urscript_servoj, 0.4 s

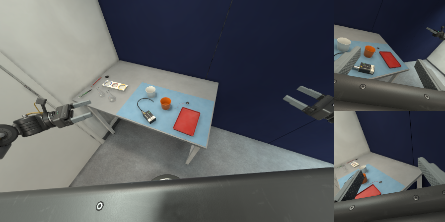R joints -20 51 58 98 -60 26 -128, 430 -595 1237, 89 45 -6, 45 -89 0, 110. L joints -3 59 7 106 -45 37 -118, 464 348 1169, 45 -89 -9, -86 -45 23, 110. Torso joints 899. Base. Camera 112 -6 1587, 60 -4 -80, -6 -100 0
servoj([-0.3548, 0.8858, 1.0066, 1.7139, -1.0460, 0.4559, -2.2388]) # right
rq_move(0) # right
servoj([-0.0549, 1.0291, 0.1216, 1.8485, -0.7835, 0.6373, -2.0633]) # left
rq_move(0) # left
set_torso([0.899])
set_base([0.000, 0.000, 0.0000])

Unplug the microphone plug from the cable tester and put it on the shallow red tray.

servoj([-0.3689, 0.8766, 1.0319, 1.7255, -1.0539, 0.4654, -2.2372]) # right
servoj([-0.0993, 1.0319, 0.1632, 1.8792, -0.7747, 0.6380, -2.0551]) # left
set_base([0.072, 0.004, 0.1029])
